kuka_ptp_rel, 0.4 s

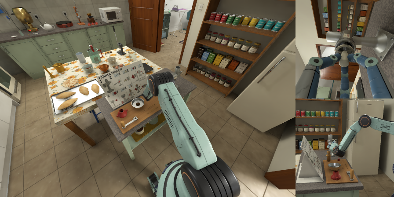R joints 9 62 81 -116 77 -1, 622 -325 150, 34 -94 3, 40 12 -91, 16, tips 0 -18 146, 13 8 146, -13 8 146. Torso joints 282. Base. Camera 42 173 731, 59 -31 -75, -47 -88 0

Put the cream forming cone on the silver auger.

PTP_REL {A1 1.22, A2 1.96, A3 -5.57, A4 2.63, A5 -0.62, A6 -3.89}
GRIP(1.2)
